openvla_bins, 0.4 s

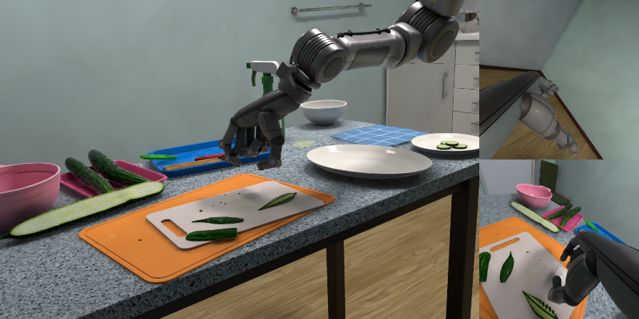R 18 20 889, -9 99 3, -82 -10 57, 22, tips 20 28 129, 20 84 129, 7 52 88, -12 48 79, -25 46 71. L 408 41 66, -88 48 -1, -17 -30 94, 114, tips 18 13 147, 25 -124 148, 5 -124 149, -15 -125 145, -33 -123 122. Camera 327, -8 -96 -28

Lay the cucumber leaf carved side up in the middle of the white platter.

144 131 121 129 135 130 51 128 128 128 128 128 128 128 128 128 128 128 128 128 128 128 128 128 128 128 128 128 255 128 128 128 128 128 128 128 128 128 128 128 128 128 128 128
